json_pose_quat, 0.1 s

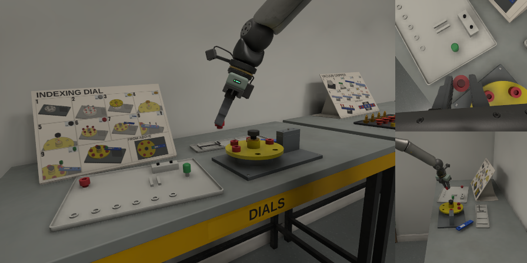R 282 -484 161, 35 -25 -90, -57 -82 1, 25. Camera 587 10 260, -42 -88 -22, -89 44 -6
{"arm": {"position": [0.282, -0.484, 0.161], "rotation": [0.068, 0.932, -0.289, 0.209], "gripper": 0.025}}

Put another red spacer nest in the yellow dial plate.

{"arm": {"position": [0.225, -0.472, 0.159], "rotation": [0.064, 0.936, -0.277, 0.208], "gripper": 0.000}}
